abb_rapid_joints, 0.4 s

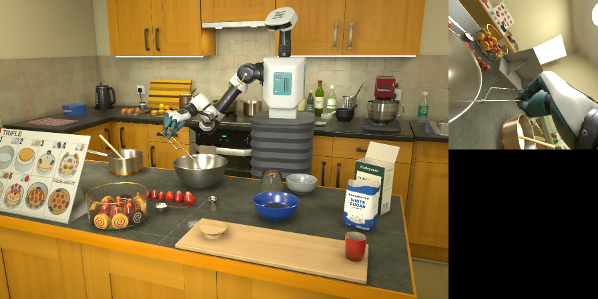R joints -1 38 122 -9 -74 28, 453 -455 187, 25 -49 -84, 89 -22 39, 0, tips 14 43 123, 23 47 124, 5 48 124, -10 41 57, -21 41 52. Torso joints 446. Base. Camera 1991 178 557, -94 -23 -25, -24 97 -1
MoveAbsJ [-0.6,38.4,122.2,-9.0,-74.0,27.6], vmax, fine, tool0;
g_MoveTo 0.0;
Set_thumb [14.0,42.5,123.2];
Set_index [23.2,46.7,124.4];
Set_middle [5.3,48.4,123.7];
Set_ring [-9.7,40.7,57.0];
Set_little [-21.4,40.8,51.9];
Set_torso [445.7];
Set_base [0.0,0.0,0.0];

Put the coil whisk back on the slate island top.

MoveAbsJ [11.6,30.4,125.9,-9.5,-86.1,15.1], vmax, fine, tool0;
Set_thumb [16.9,60.5,115.1];
Set_index [20.5,38.8,120.3];
Set_middle [5.5,42.9,119.8];
Set_ring [-10.7,42.9,55.8];
Set_little [-21.0,40.7,51.9];
Set_base [0.2,0.2,0.0];
